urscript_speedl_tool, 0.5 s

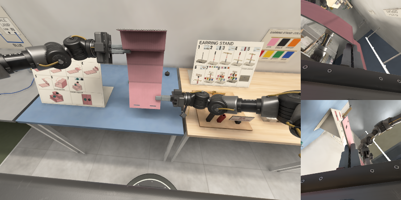R 37 427 377, -100 1 7, -6 -51 -86, 2. L -91 215 445, 100 -1 -7, 3 -84 55, 2. Base. Camera 1401, 0 76 65, 100 0 0

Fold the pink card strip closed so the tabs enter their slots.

speedl(in_tool([-0.083, 0.030, 0.000, 0.00, 0.00, 0.36]), a=5) # right
rq_move(255) # right
speedl(in_tool([0.000, 0.000, 0.000, 0.00, 0.00, 1.25]), a=5) # left
rq_move(255) # left
set_base([0.000, 0.000, 0.000])
